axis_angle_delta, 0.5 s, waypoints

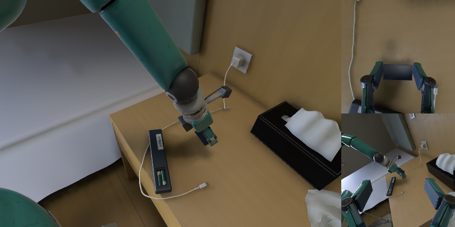R 579 -258 844, 23 97 -8, 88 -24 -41, 96. L 619 144 605, 42 -6 -90, -16 -99 -1, 58. Camera 316 -91 1058, 41 57 -71, 82 -57 2

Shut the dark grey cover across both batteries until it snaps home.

right position: 0.0 0.0 0.0; rotation: -0.42 -0.57 -0.71 0.1
left position: -11.9 -1.0 -0.2; rotation: 0.02 0.13 -0.99 11.1; gripper: 5.3
